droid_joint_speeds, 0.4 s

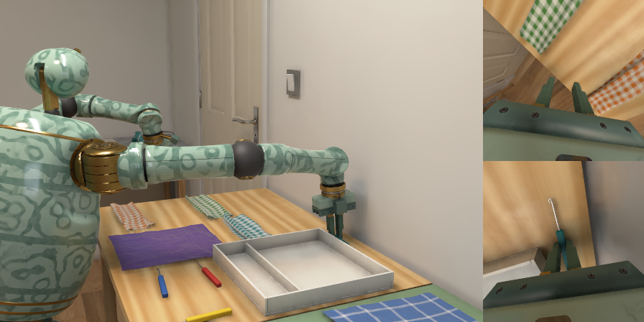R joints 111 47 -115 38 -98 88 -94, 648 -548 15, 8 -5 -100, 83 -54 10, 12. L joints 125 24 -107 92 -111 90 -50, 602 97 105, 20 0 -98, -98 0 -20, 35. Torso joints 169. Base. Camera -578 -1165 521, 77 60 -21, 61 -79 -1

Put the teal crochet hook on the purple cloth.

[0.09, 0.00, -0.03, 0.02, -0.03, 0.09, -0.03, 0.91, 0.00, 0.00, 0.00, 0.00, 0.00, 0.00, 0.00, 0.68, 0.000, 0.000, 0.000, 0.000]
